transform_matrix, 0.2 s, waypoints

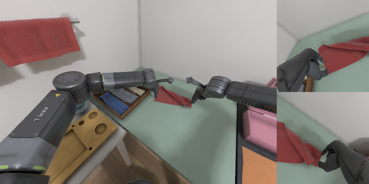R 626 -223 830, 5 14 -99, 93 -37 -1, 12, tips 15 28 125, 15 66 126, 7 43 74, -10 40 66, -21 39 60. L 645 2 831, -1 -15 -99, -100 6 0, 14, tips 15 -27 124, 15 -67 126, 7 -44 74, -10 -40 66, -22 -40 59. Base. Head 12 32. Camera 171 17 1263, 73 17 -66, 20 -98 -4
right matrix: 0.365 0.930 0.047 0.626 0.919 -0.367 0.143 -0.223 0.150 -0.009 -0.989 0.830; gripper: 0.012; thumb: 0.015 0.028 0.125; index: 0.015 0.066 0.126; middle: 0.007 0.043 0.074; ring: -0.010 0.040 0.066; little: -0.021 0.039 0.060
left matrix: -0.062 -0.998 -0.006 0.645 -0.987 0.062 -0.147 0.002 0.147 -0.003 -0.989 0.831; gripper: 0.014; thumb: 0.015 -0.027 0.124; index: 0.015 -0.067 0.126; middle: 0.007 -0.044 0.074; ring: -0.010 -0.040 0.066; little: -0.022 -0.040 0.059
base: 0.000 0.000 0.000
head: 0.202 0.550

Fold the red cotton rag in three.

right matrix: 0.363 0.931 0.045 0.625 0.920 -0.366 0.144 -0.222 0.151 -0.011 -0.989 0.800; middle: 0.007 0.044 0.074; little: -0.021 0.039 0.059
left matrix: -0.061 -0.998 -0.007 0.650 -0.987 0.062 -0.146 0.005 0.146 -0.002 -0.989 0.800; thumb: 0.015 -0.026 0.124; little: -0.021 -0.040 0.059
